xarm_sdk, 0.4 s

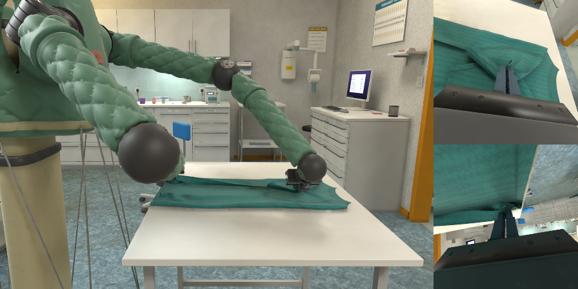R 385 84 840, 1 77 -64, -100 1 0, 6. L 857 -27 844, 1 85 -53, 100 -1 0, 4. Base. Camera 561 -1175 1228, 0 98 -20, 100 0 0
right.set_servo_cartesian([385.3, 83.9, 840.2, -179.9, 50.3, -90.6])
right.set_gripper_position(43)
left.set_servo_cartesian([856.9, -27.4, 844.1, 179.6, -58.0, 90.1])
left.set_gripper_position(27)
base.move(0.0, 0.0, 0.0)

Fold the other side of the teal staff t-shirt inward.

right.set_servo_cartesian([385.4, 84.5, 839.8, -179.8, 50.3, -90.5])
right.set_gripper_position(54)
left.set_servo_cartesian([856.8, -29.5, 840.3, 179.6, -58.2, 90.1])
left.set_gripper_position(0)
